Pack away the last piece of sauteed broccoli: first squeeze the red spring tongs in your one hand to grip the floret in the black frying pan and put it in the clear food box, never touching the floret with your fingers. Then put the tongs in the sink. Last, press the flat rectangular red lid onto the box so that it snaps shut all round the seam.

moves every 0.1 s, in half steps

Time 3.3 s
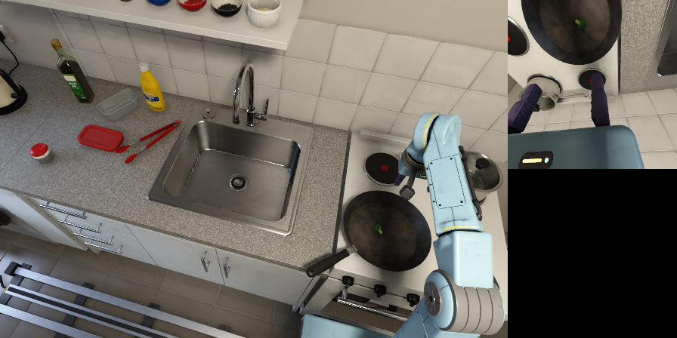C556 R597673360500600501402500522072e593642281

hold
B500502500
B500507500
B500513500
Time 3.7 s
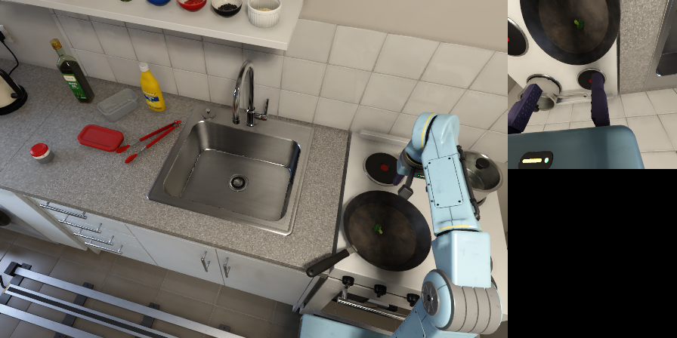C556 R595673360500600501402500522072e592642281

B501520500
B501527500
B501533500
B501539500
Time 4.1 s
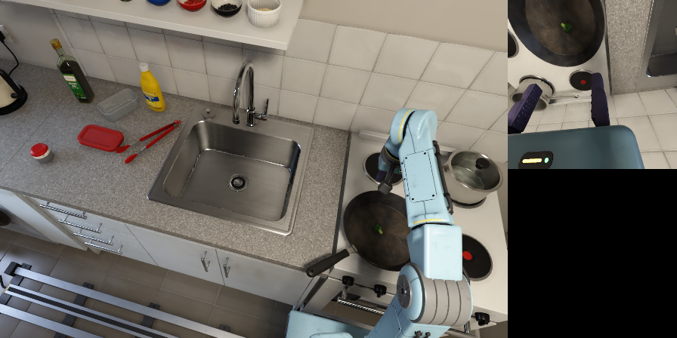C556 R583673363500600501402500522072e581642284

B501545500
B501551500
B501555500
B502558500
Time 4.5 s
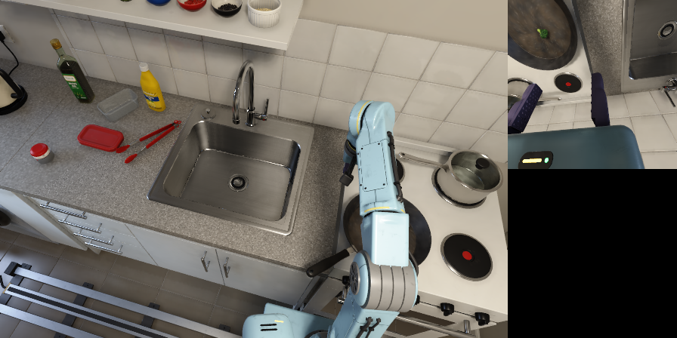C556 R561673369500600501402500522072e560642289

B502561500
B502565500
B502567500
B502569500
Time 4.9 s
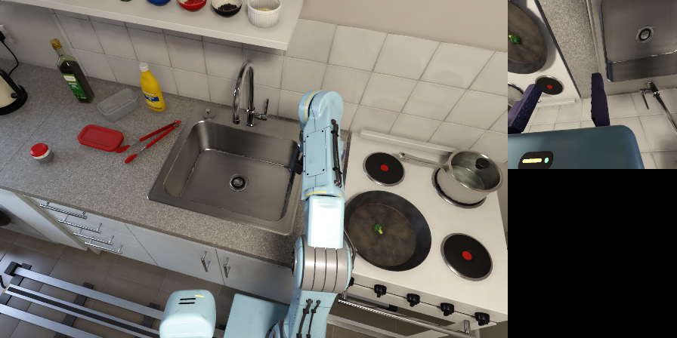C556 R534674376500600501402500522072e533642296

B502570500
B502570500
B502569500
B502569500
